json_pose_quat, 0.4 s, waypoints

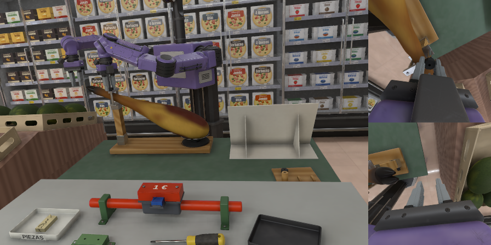R 569 -302 1173, 0 1 -100, 58 -82 0, 33. L 501 -78 1150, 1 1 -100, 99 -12 0, 27. Base. Camera 1244 1258 1383, -65 -70 -29, -71 70 -9
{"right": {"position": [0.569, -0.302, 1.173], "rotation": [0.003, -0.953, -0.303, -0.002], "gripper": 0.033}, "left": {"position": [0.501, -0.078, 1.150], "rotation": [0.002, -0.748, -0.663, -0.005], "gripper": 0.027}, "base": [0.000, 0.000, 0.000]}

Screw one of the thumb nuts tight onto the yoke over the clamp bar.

{"right": {"position": [0.568, -0.301, 1.172], "rotation": [0.001, -0.953, -0.302, -0.002]}, "left": {"position": [0.500, -0.078, 1.150], "rotation": [0.000, -0.751, -0.660, -0.002], "gripper": 0.038}, "base": [0.000, 0.000, -0.001]}
